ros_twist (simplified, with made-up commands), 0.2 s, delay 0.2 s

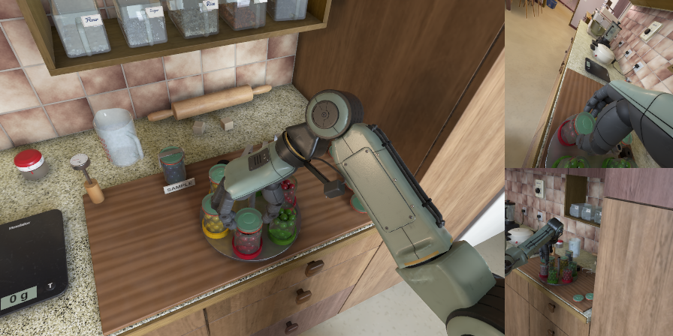R 493 137 128, 0 0 -100, 45 89 0, 47, tips 19 22 148, 31 88 150, 8 88 150, -13 52 67. Base. Camera 185 336 654, 58 -38 -73, -51 -86 4

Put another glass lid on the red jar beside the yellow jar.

twist: {linear: {x: -0.001, y: 0.006, z: -0.024}, angular: {x: -0.01, y: -0.03, z: 0.00}}
gripper: {position: 0.032}
thumb: {thumb_x: 0.000, thumb_y: 0.000, thumb_z: 0.000}
index: {index_x: 0.000, index_y: 0.000, index_z: 0.000}
middle: {middle_x: 0.000, middle_y: 0.000, middle_z: 0.000}
ring: {ring_x: 0.000, ring_y: 0.000, ring_z: 0.000}
cmd_vel: {linear: {x: 0.000, y: 0.000}, angular: {z: 0.00}}
